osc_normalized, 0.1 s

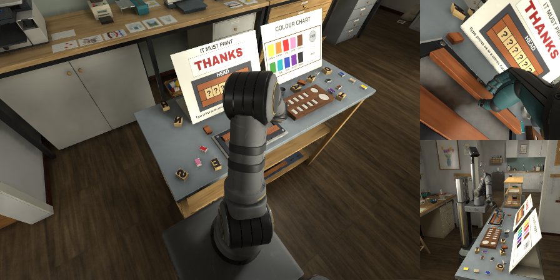R 393 -292 39, 4 -6 -100, 100 -2 4, 21, tips 13 21 105, 18 54 106, 3 55 105. Base. Camera 3 121 666, 51 -30 -80, -50 -86 0

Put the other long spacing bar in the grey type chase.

[0.001, 0.006, -0.002, 0.000, 0.000, 0.000, 0.84, 0.000, 0.000, 0.000, 0.000, 0.000, 0.000, 0.000, 0.000, 0.000, 0.000, 0.000, 0.000]
